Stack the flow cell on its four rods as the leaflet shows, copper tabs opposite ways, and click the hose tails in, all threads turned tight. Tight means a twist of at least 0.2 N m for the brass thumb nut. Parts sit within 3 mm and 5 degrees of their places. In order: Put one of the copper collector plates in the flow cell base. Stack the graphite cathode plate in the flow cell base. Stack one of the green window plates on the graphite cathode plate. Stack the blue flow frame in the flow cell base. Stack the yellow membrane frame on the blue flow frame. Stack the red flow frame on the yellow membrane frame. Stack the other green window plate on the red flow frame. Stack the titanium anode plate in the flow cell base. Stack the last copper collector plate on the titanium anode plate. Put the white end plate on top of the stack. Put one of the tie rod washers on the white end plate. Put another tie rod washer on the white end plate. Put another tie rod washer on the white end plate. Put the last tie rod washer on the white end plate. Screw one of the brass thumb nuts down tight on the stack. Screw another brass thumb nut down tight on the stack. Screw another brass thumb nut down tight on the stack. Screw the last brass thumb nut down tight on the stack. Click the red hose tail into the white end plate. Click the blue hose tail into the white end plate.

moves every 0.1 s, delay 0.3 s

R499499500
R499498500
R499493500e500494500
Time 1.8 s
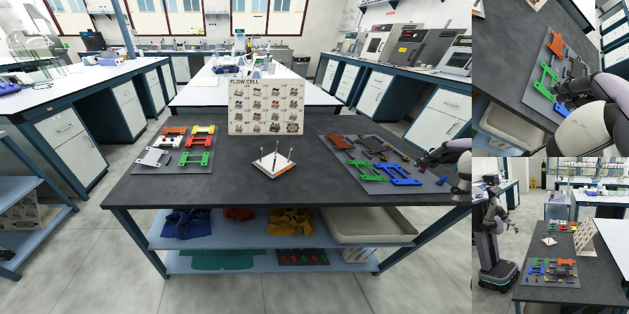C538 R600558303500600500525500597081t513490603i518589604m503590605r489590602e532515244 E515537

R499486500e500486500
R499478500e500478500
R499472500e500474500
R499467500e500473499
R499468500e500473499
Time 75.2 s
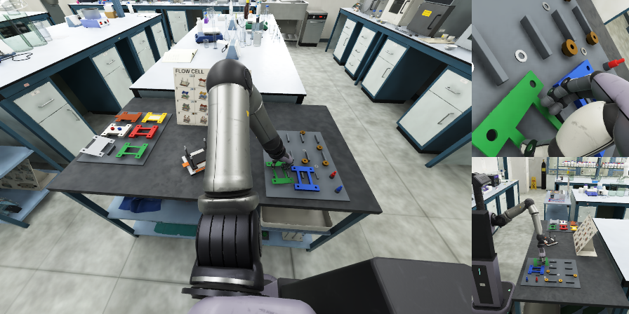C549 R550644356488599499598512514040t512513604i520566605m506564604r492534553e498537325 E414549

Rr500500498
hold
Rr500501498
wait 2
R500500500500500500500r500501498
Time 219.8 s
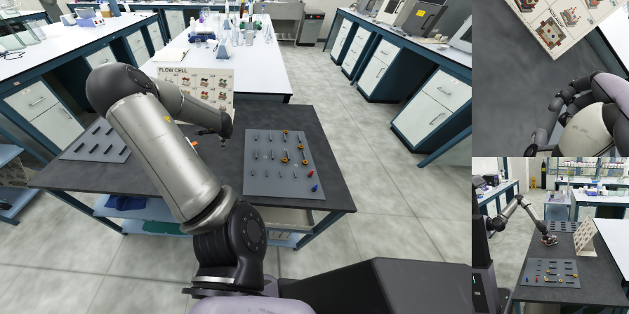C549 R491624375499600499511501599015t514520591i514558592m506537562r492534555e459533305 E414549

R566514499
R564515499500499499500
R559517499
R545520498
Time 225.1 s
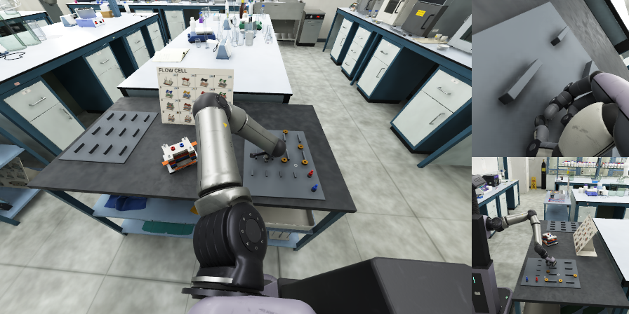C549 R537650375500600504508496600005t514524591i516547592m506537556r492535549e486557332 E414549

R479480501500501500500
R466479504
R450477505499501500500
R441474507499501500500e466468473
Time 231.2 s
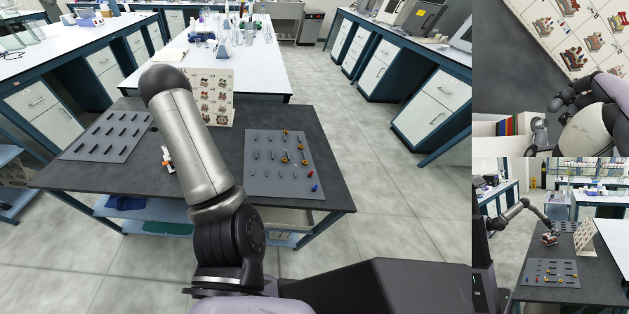C549 R442630388500600500515500599014t514520590i514556592m506537562r492534555e469537316 E414549

R501484500t500505500
R500491500
hold
hold
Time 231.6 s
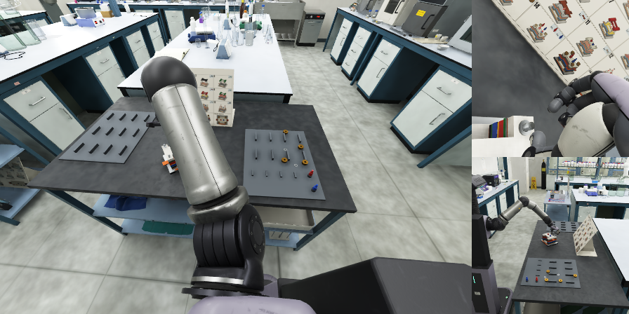C549 R442624388499600500515500599016t515518591i514556592m506537562r492534556e473533315 E414549

R500499499
hold
hold
hold
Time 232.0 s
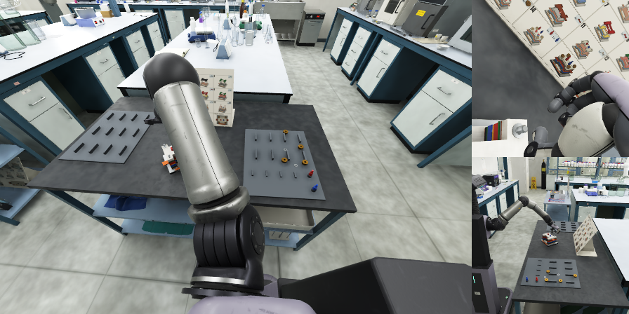C549 R442622388500600500515500599012t515522591i514556592m506537562r492534556e474532315 E414549

R501499499
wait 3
R516498495500501500500t499498500i499502500e501493495
R533497492500503500500e505487491
R551497488500505500500i500502500e508482487
R561497486500507500500e510481486
R567498485500507500500e508483486
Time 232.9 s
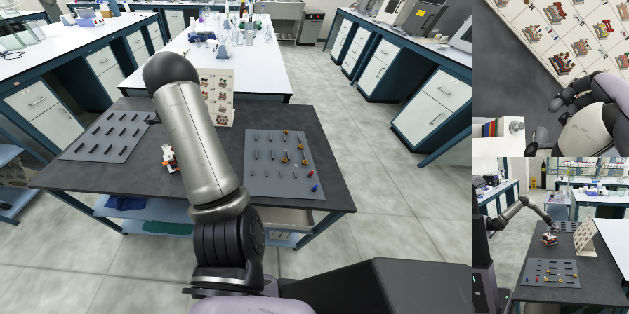C549 R445622387500600500515500599013t514522591i514557592m506537562r492534556e474532314 E414549

R569499485500507500500e505486487
R569501485500507500500e500491489
R569503485500508500500e493497492
R569505484499508499500e484504496
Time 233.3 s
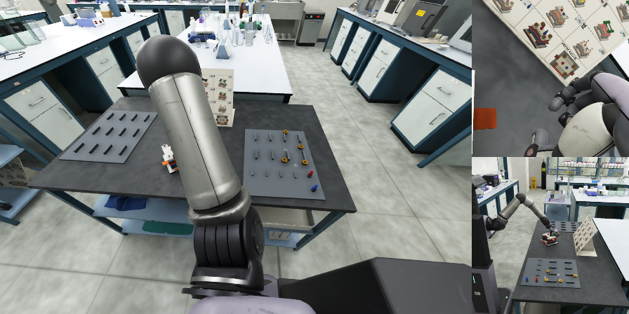C549 R465621383499600501522500597015t514520591i514559592m506537562r492534556e476525310 E414549

R569506484499507499500e479512501
R569506484500507499500e480517507
R569506485500507500500e487520514
R569506485501507500500e497520519
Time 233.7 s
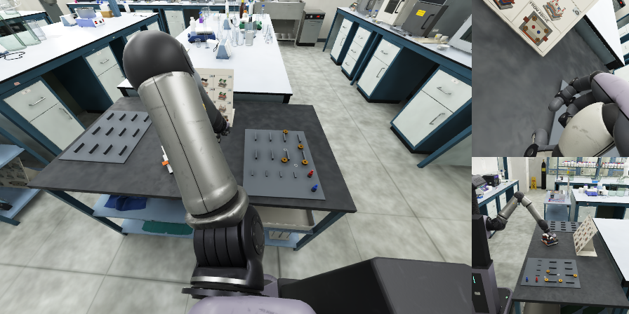C549 R488623379499600500531500595015t514520591i514559592m506537562r492534556e474523306 E414549

R569507485500507500500
R569507485500507499500
R569507485500507499500
R568507485500507499500e526520527
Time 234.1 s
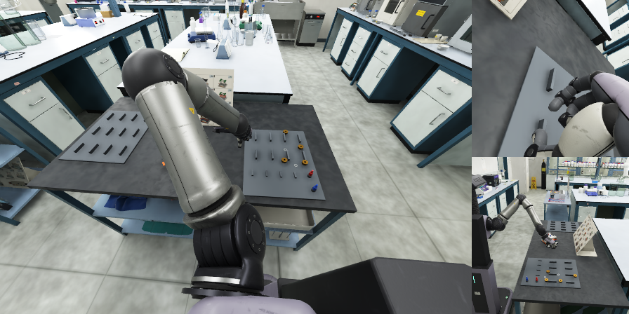C549 R511625374499600500538500593015t514520591i514559592m506537562r492534556e469529310 E414549

R568507485500507500500
R568507485500507500500
R568507485500507500500
R567507485500508499500
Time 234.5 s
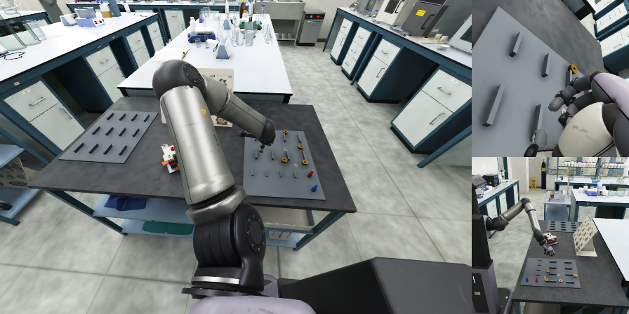C549 R534628369500600500545500589015t514520591i514559592m506537562r492534556e475536318 E414549

R564506485500507499500
R555505487500506499500
R542504490e521532514
R526502493
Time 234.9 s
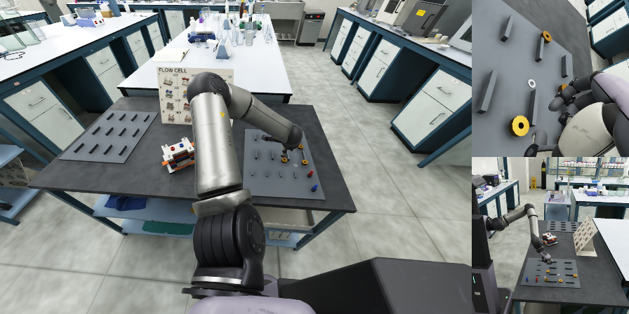C549 R557630365499600500553501585015t514520591i514559592m506537562r492534556e486544327 E414549

hold
R503499498501501500500
hold
hold
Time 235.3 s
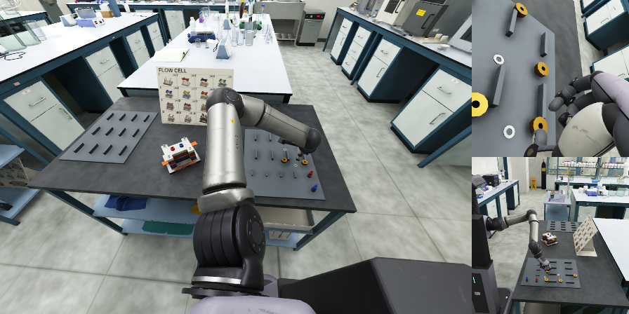C549 R571632362500600499556501583015t514520591i514559592m506537562r492534556e494554332 E414549

hold
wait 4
R498511499501500499500
R498522499501500498500
R498531498502500498500
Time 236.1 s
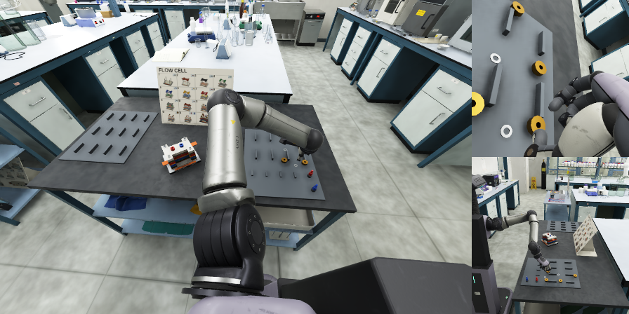C549 R571632362499600500557500583015t514520591i514559592m506537562r492534556e495555332 E414549

R498531499502500498500
R498528499
R498524499
R499521499
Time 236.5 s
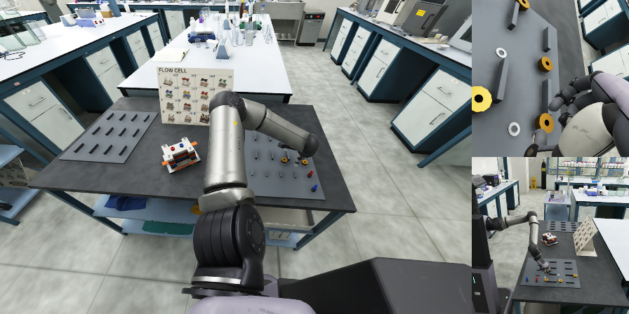C549 R571638362501600501556498583015t514520591i514559592m506537562r492534556e496557333 E414549

R499518499
R500512499
hold
hold
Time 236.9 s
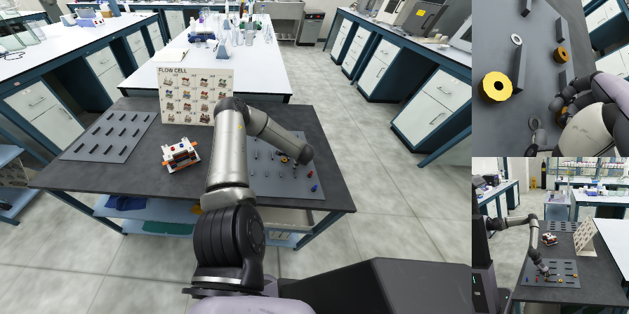C549 R571647362502600502556497583015t514520591i514559592m506537562r492534556e498562334 E414549

Rt500499500m499500501
hold
hold
Rt501503500i500497500
